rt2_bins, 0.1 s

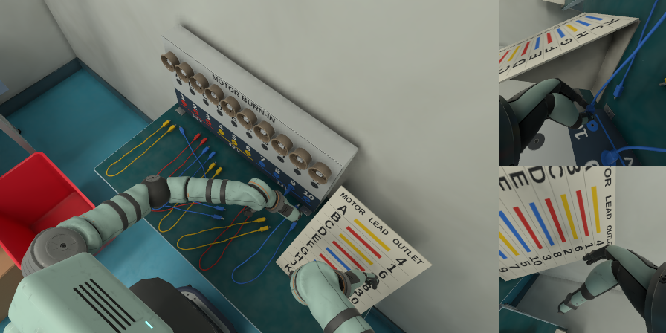R 459 -297 285, -10 -56 -82, 98 -18 0, 81, tips 13 -10 103, 18 89 104, 3 90 105. L 603 -41 96, 57 3 -82, -4 100 1, 1, tips 12 -29 104, 15 -48 105, 6 -37 55. Base. Camera 225 -132 1075, 36 27 -89, 66 -75 4

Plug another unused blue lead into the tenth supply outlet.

0 128 128 128 128 128 128 0 128 128 128 128 128 128 128 128 128 134 126 119 128 128 124 255 128 128 128 128 128 128 128 128 128 128 128 128
